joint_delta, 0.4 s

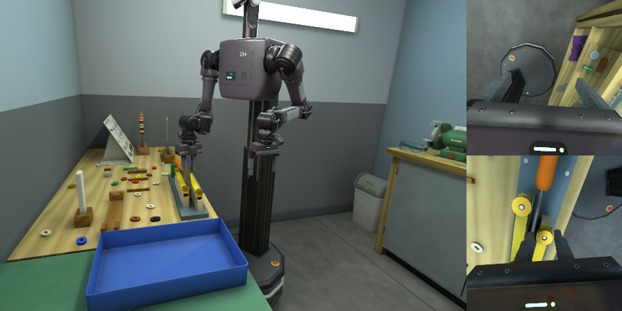R joints 5 4 -45 95 54 -99 93, 388 -40 883, 0 1 -100, -98 19 0, 33. L joints -47 -3 2 136 7 -88 59, 222 242 911, 0 0 -100, 93 -36 0, 110. Torso joints 870. Base. Camera 1120 819 1252, -74 -62 -26, -65 76 5

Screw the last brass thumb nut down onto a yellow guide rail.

R473497539520354508271505 B500500500
